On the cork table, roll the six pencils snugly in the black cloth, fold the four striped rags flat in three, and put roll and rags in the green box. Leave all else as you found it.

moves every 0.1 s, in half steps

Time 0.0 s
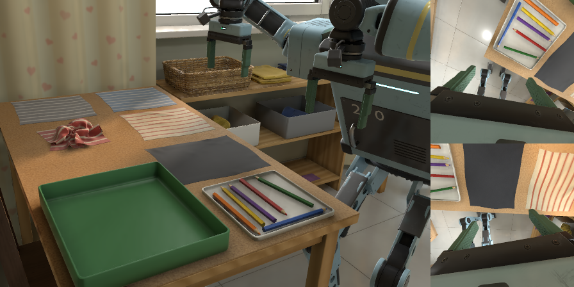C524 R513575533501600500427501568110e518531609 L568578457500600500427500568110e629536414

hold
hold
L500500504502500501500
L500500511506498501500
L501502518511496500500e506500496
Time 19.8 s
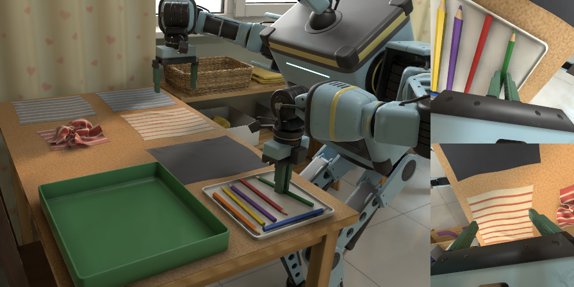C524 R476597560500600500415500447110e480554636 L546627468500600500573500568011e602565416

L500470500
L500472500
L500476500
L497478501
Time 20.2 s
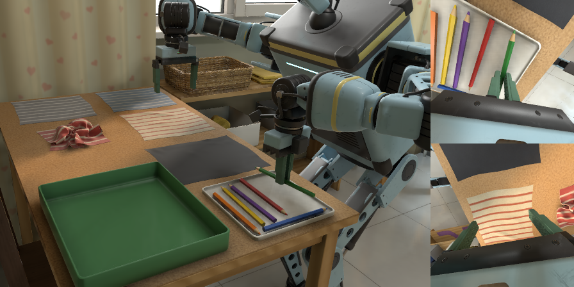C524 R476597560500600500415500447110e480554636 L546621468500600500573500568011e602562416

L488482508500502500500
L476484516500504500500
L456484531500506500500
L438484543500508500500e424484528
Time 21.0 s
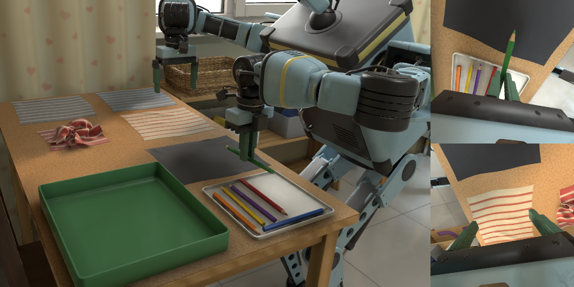C524 R476597560500600500415500447110e480554636 L523614484501600500580500560011e576557428

L421494555502508501500
L430496550501508503500
L439500545499506502500
L445506541499504502500e454498550
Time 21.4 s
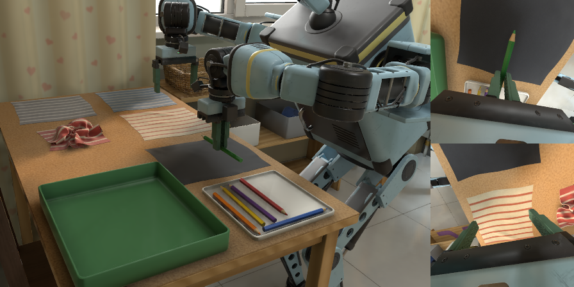C524 R476597560500600500415500447110e480554636 L509614494500600500583500556011e561558441

L446512538500504500500
L449516537500506500500
L454522535
L460522531501504503500
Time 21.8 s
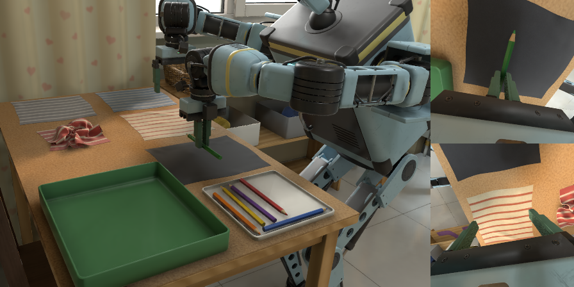C524 R476597560500600500415500447110e480554636 L497617503501600500585499553011e553560451

L471522522
L480520515
L491520507
L497518503
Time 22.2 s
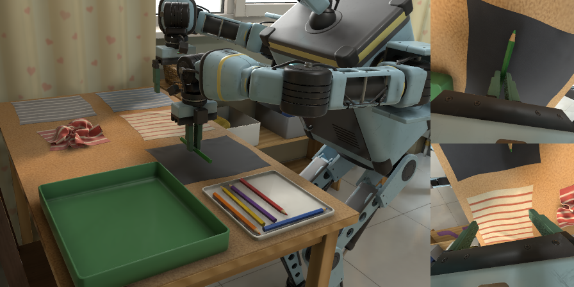C524 R476597560500600500415500447110e480554636 L492622507500600500586500552011e549563456

L500516500
L500516500
L501516498
L500516500
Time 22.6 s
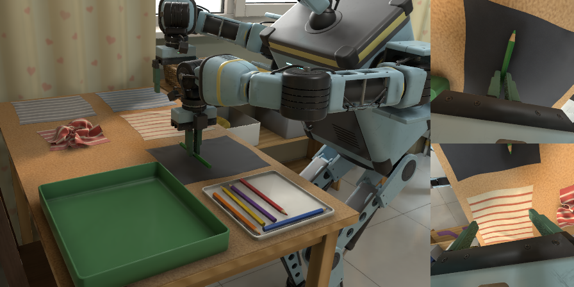C524 R476597560500600500415500447110e480554636 L492625507500600500586500552011e549565456

L500510500
hold
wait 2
L500502500
L500504500
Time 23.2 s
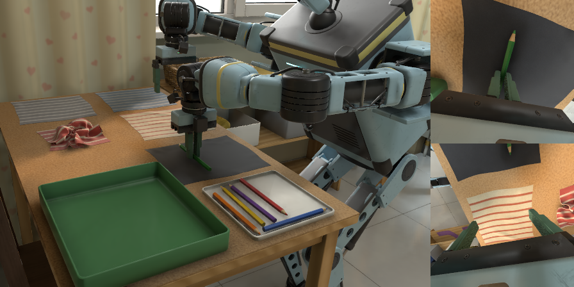C524 R476597560500600500415500447110e480554637 L492627507500600500586500552011e549566456

L500504500e499494502
L500504500
L500504500
L500506500
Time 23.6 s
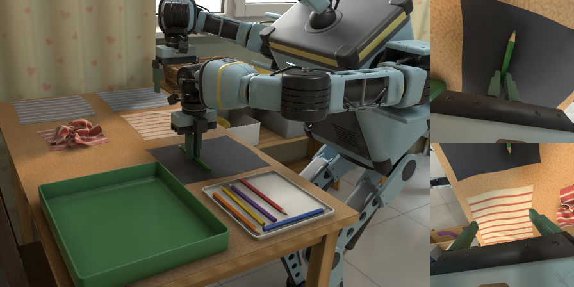C524 R476597560500600500415500447110e480554637 L492628507500600500586500552011e549566456

L500504500
L500504500
L500504500
L500504500
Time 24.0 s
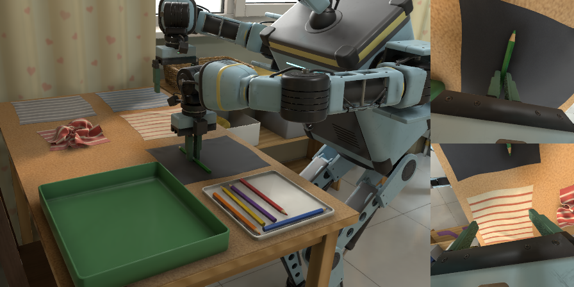C524 R476597560500600500415500447110e480554637 L492629507500600500586500552011e549566456

L500506500
hold
L500500500
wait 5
L500500500500500500507
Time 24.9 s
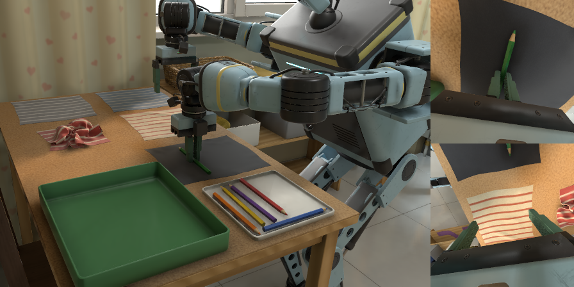C524 R476597560500600500415500447110e480554637 L492629507500600500586500552011e549566456

hold
hold
hold
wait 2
L500486500
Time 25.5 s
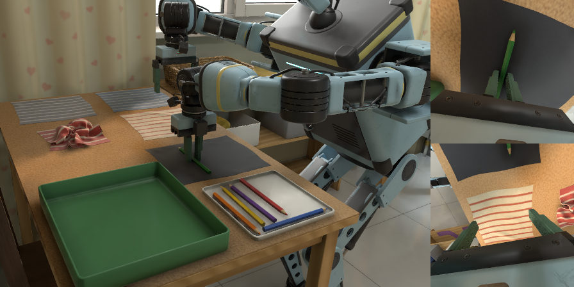C524 R476597560500600500415500447110e480554637 L492629507500600500586500552018e549566456

L500472500
L500466500
L500470500
L500474500
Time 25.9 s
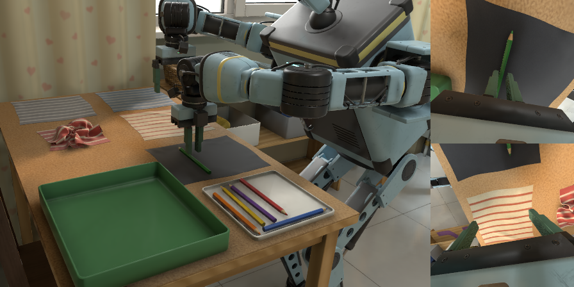C524 R476597560500600500415500447110e480554637 L492622507500600500586500552018e549563456

L501478498
L508480491
L517482481500500500503
L530484467
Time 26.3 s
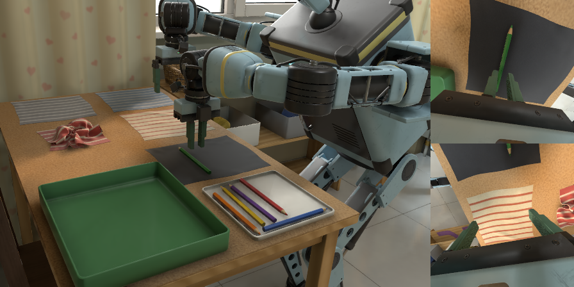C524 R476597560500600500415500447110e480554637 L494618504500600500586500551021e551561454

L540484454500500500504e535486450
L549486443e545484441
L557488435501500498503e554488436
L561490431
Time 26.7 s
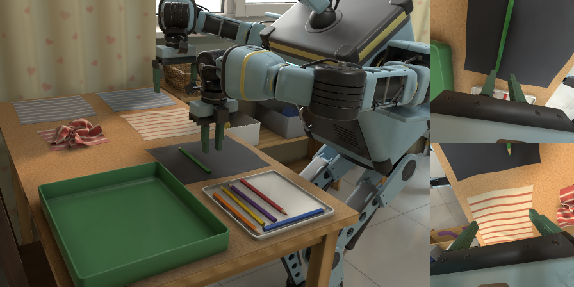C524 R476597560500600500415500447110e480554637 L504615493499600500586500552027e561558441

L561490431
L556492437
L553496443
L547502446
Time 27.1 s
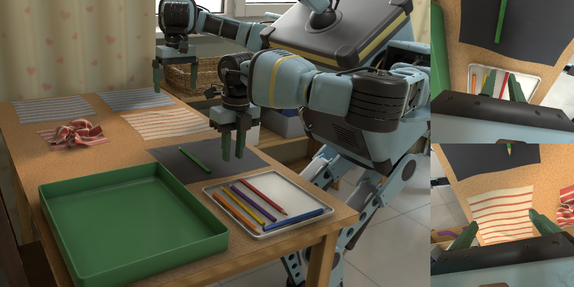C524 R476597560500600500415500447110e480554637 L518613478500600500586500551027e575559429

L545506448e557500464
L545510448e561500465
L547512448e562506468
L543516451e554508476
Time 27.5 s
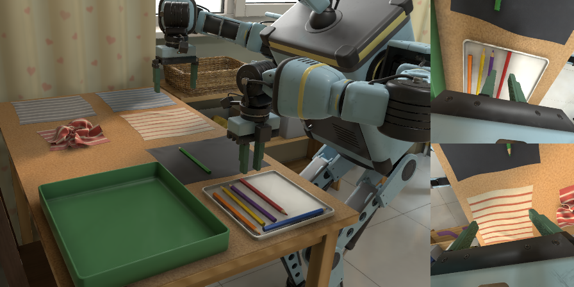C524 R476597560500600500415500447110e480554637 L528616466500600500586500551027e588559421

L536520457
L527518468
L518518479
L508518491
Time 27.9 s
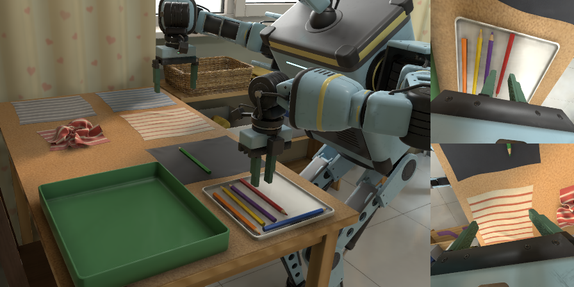C524 R476597560500600500415500447110e480553637 L533619461500600500586500551027e596562418

L502518496
L500516500
L500516500
L500510500
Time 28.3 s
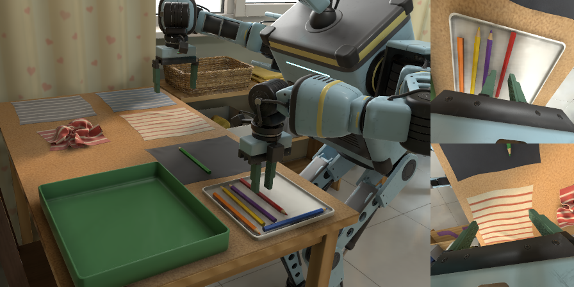C524 R476597560500600500415500447110e480553637 L533623460500600500586500551027e597564418

hold
hold
L500504500
L500510500
L500512500
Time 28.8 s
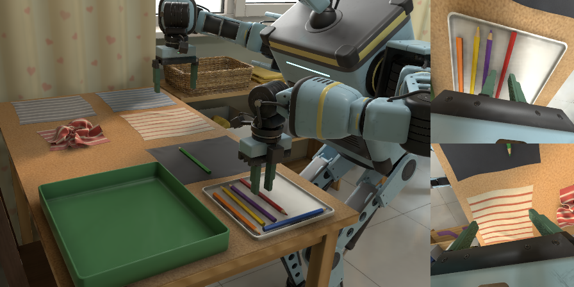C524 R476597560500600500415500447110e480553637 L533624460500600500586500552027e597564418

L500510500
L500510500
L500512500
L500512500
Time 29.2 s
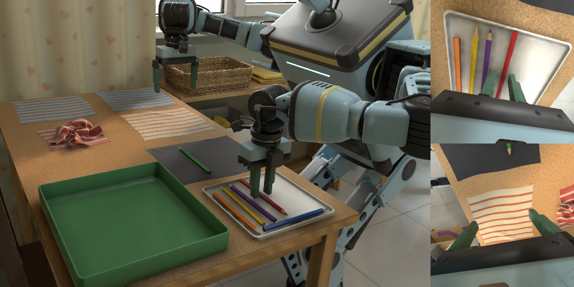C524 R476597560500600500415500447110e480553637 L533627460500600500586500552027e596566418

L500510500
hold
hold
hold
L500500500500500500497
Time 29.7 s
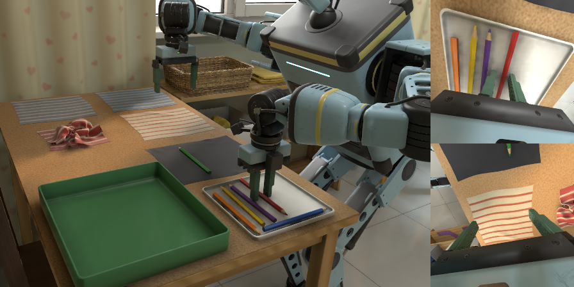C524 R476597560500600500415500447110e480553637 L533628460500600500586500552027e596566418

L500500500500500500497
L500500500500500500497
hold
L500500500500500500497
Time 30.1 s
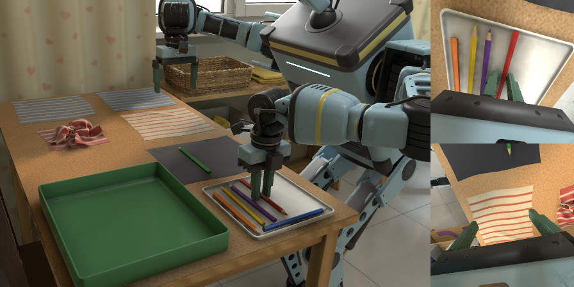C524 R476597560500600500415500447110e480553637 L533628460500600500586500552021e596566418

hold
L500500500500500500497
hold
L500500500500500500497
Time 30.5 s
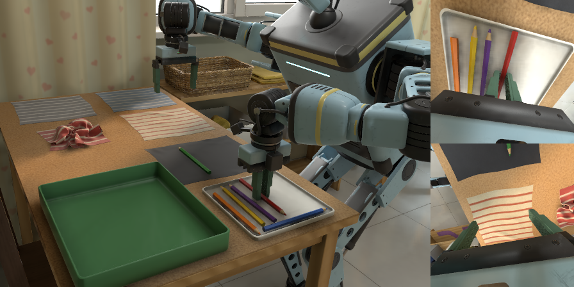C524 R476597560500600500415500447110e480553637 L533628460500600500586500552015e596566418

hold
L500500500500500500497
hold
hold
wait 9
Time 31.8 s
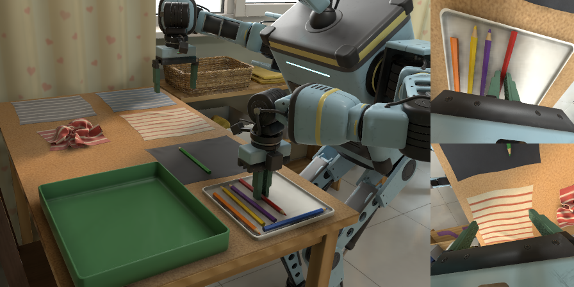C524 R476597560500600500415500447110e480553637 L533628460500600500586500552011e596566418

L500488500
L500474500
L500468500
L500472500
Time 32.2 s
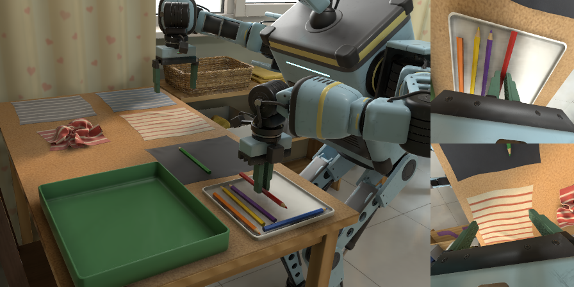C524 R476597560500600500415500447110e480553637 L533623460500600500586500552011e597564418

L500476500e503482499
L499480502
L493484510
L483486523
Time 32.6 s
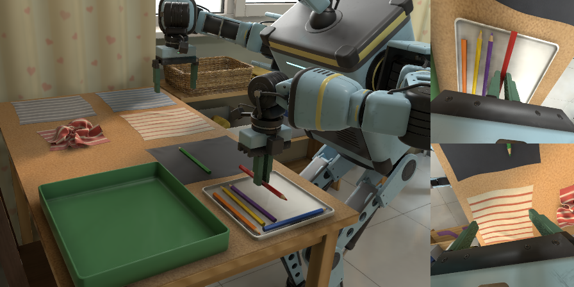C524 R476597560500600500415500447110e480554637 L532619462500600500586500552011e596562418

L472486540
L461486555
L453488569
L447490577e419486545
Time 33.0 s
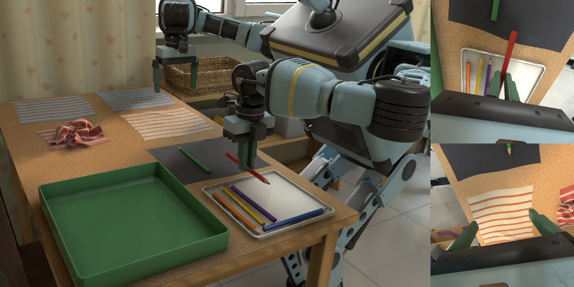C524 R476597560500600500415500447110e480554637 L523616474500600500586499552011e583560423

L445492581
L444492578
L449496572
L454498565
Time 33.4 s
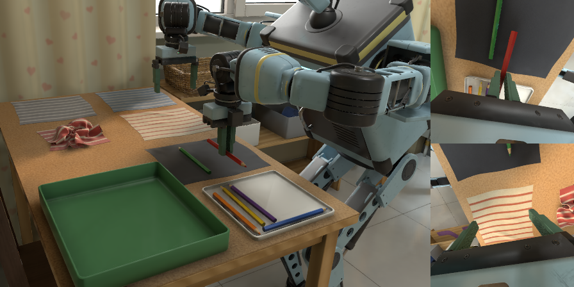C524 R476597560500600500415500447110e480553637 L513615489501600500586499552011e567559435

L460502557
L462508553499500502500e458496545
L461514549
L462516547
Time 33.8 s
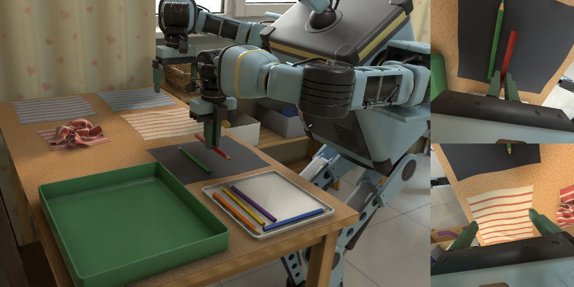C524 R476597560500600500415500447110e480554637 L503617502500600500586500552011e557559445

L466520544
L470522539
L479522528
L486520518
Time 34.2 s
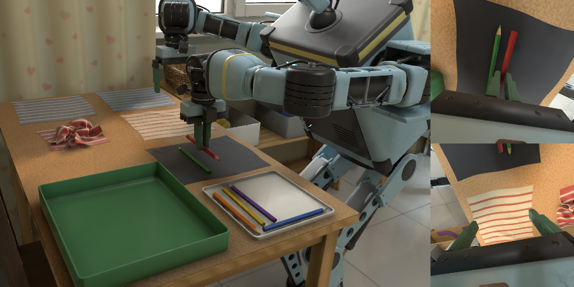C524 R476597560500600500415500447110e480554637 L497621509500600500586500552011e551562454

L492516508
L497514503
L500514500
L502514501
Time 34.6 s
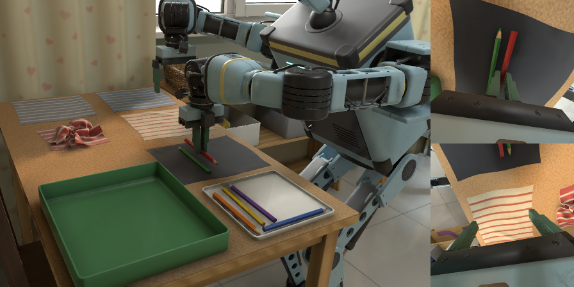C524 R476597560500600500415500447110e480554637 L497625510500600500586500552011e550564455

L502512501
L500512500
L500512500
L500510500
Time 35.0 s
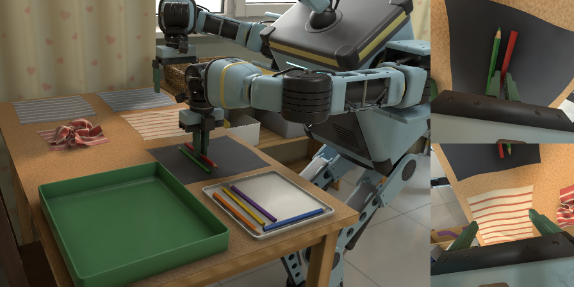C524 R476597560500600500415500447110e480554637 L497627510500600500586500552011e550566455

L500510500
L500510500
hold
L500502500
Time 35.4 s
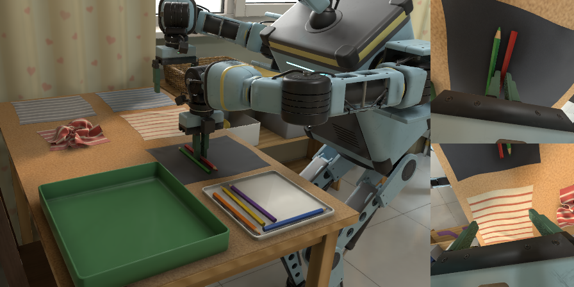C524 R476597560500600500415500447110e480554637 L497629510500600500586500552011e550567455

hold
hold
L500500500500500500504
hold
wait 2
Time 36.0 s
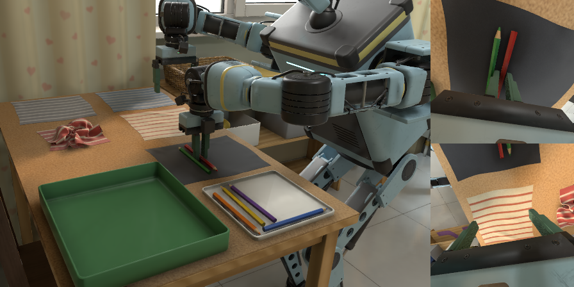C524 R476597560500600500415500447110e480554637 L497629510500600500586500552015e550567455

hold
hold
L500486500
L500472500e500478500
L500468500
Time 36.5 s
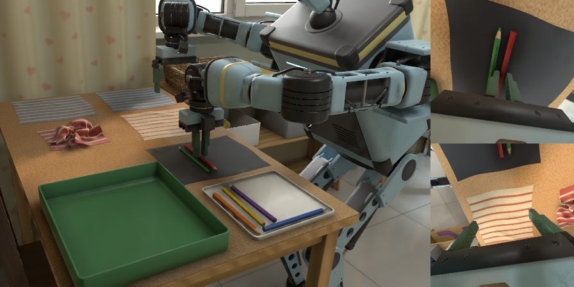C524 R476597560500600500415500447110e480554637 L497627510500600500586500552015e550565455

L500470500
L500474500
L501476498
L505480489
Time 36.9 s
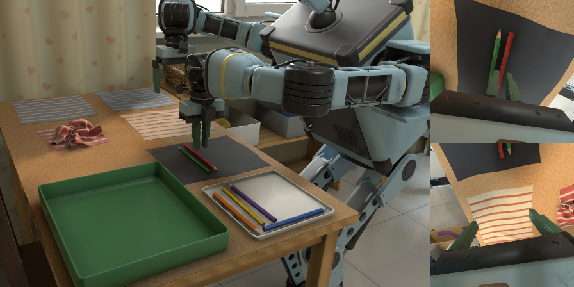C524 R476597560500600500415500447110e480554637 L497620510500600500586500552015e550562455

L511484479
L519484460
L528484445500500500503
L534486432e545488441
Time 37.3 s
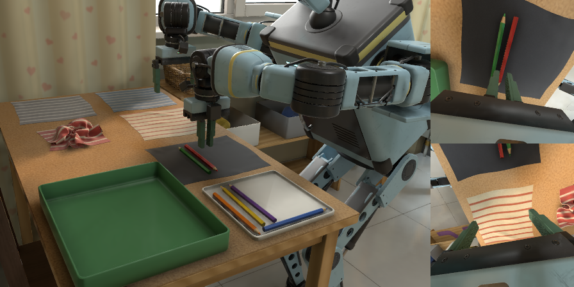C524 R476597560500600500415500447110e480554637 L501616502500600500586500552018e555560448

L539488425e550488441
L542488420e557490440
L542490418
L538494423
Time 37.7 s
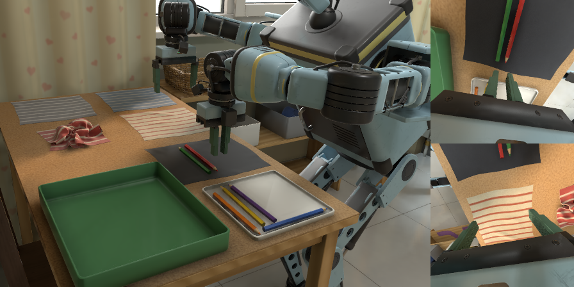C524 R476597560500600500415500447110e480554637 L510614485499600500586501552018e567558434

L535496430501500498503
L533500434
L533506434e555498465
L533512434
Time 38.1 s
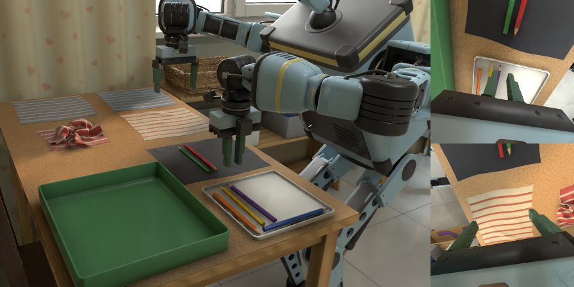C524 R476597560500600500415500447110e480553637 L517614470500600500586500552021e580559426

L531514435500498500500
L529516438
L525516448
L519518460
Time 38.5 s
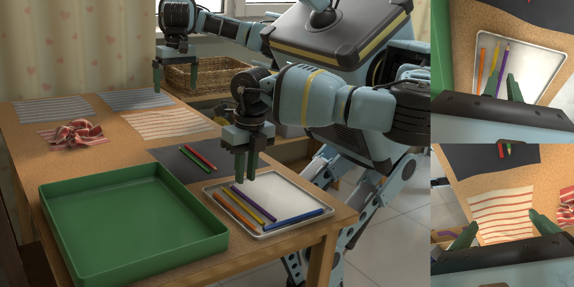C524 R476597560500600500415500447110e480553637 L523617457500600501585500552021e591561420

L512518473
L506518487
L502518496
L500518500
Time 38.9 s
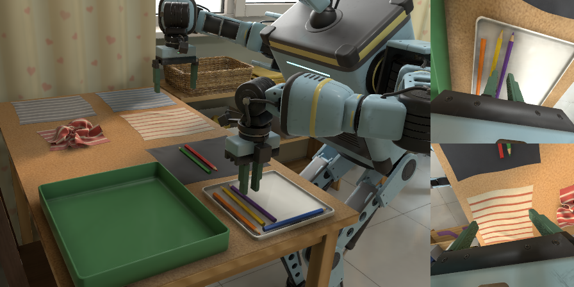C524 R476597560500600500415500447110e480553637 L525621454500600500585500552021e594563419

L500516500
L500510500
hold
hold
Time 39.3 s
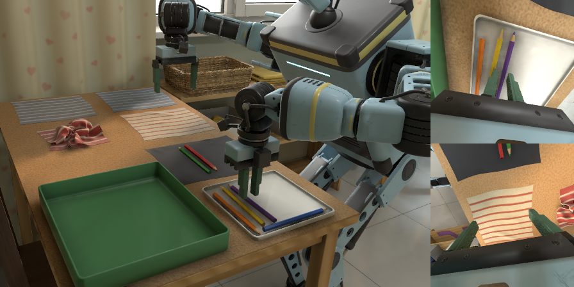C524 R476597560500600500415500447110e480553637 L525624453500600500585500552021e593564419

L503504503500498500497
L505506504
L505508502
L504508502
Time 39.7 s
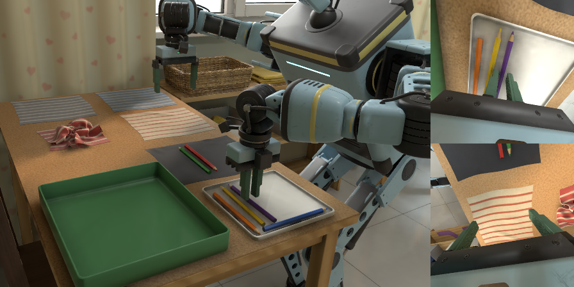C524 R476597560500600500415500447110e480553637 L526625454500600500585500553018e594565419

L502508501
L500508500
L500508500
L500510500
